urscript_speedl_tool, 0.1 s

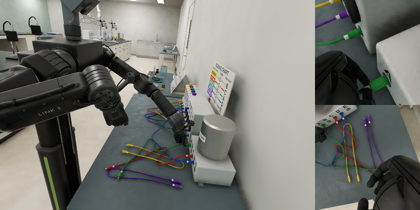R -104 262 505, -19 32 93, 41 89 -22, 11, tips 14 23 90, 15 56 92, 5 36 63, -9 34 55, -18 33 50. L 215 593 767, 37 84 -40, -6 -41 -91, 0, tips 12 -33 89, 16 -45 92, 6 -38 53, -9 -36 47, -18 -35 43. Base. Camera 628, 4 41 91, 100 -9 0

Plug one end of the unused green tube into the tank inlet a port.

speedl(in_tool([0.000, 0.000, 0.000, 0.00, 0.00, 0.00]), a=5) # right
rq_move(220) # right
set_thumb([0.000, 0.000, 0.000]) # right
set_index([0.000, 0.000, 0.000]) # right
set_middle([0.000, 0.000, 0.000]) # right
set_ring([0.000, 0.000, 0.000]) # right
set_little([0.000, 0.000, 0.000]) # right
speedl(in_tool([0.000, 0.000, 0.000, 0.00, 0.00, 0.00]), a=5) # left
rq_move(255) # left
set_thumb([0.000, 0.091, 0.030]) # left
set_index([-0.010, -0.099, 0.030]) # left
set_middle([0.000, 0.010, 0.040]) # left
set_ring([0.000, 0.010, 0.020]) # left
set_little([0.006, 0.020, 0.039]) # left
set_base([0.000, 0.000, 0.00])
